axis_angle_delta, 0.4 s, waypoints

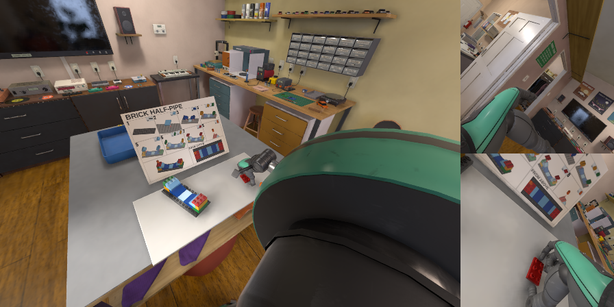R 328 -525 10, -6 -13 -99, 91 -41 0, 35, tips 15 12 111, 15 81 112, 6 44 74, -10 40 66, -21 39 60. L 281 449 426, 84 -54 -2, -53 -82 -22, 96, tips 15 12 123, 21 -106 124, 4 -106 125, -13 -107 122, -28 -104 102. Base. Head -51 36. Camera 77 -68 554, 48 -63 -62, -78 -63 4

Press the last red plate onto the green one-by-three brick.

right position: 0.0 -0.1 -0.3; gripper: 3.0; thumb: 0.1 0.4 -0.5; index: 0.1 -0.4 -0.4; middle: 0.0 0.0 -0.1; ring: 0.0 0.1 0.0; little: 0.0 0.0 0.0
left position: 0.0 0.0 0.0
base: 0.0 0.0 0.0
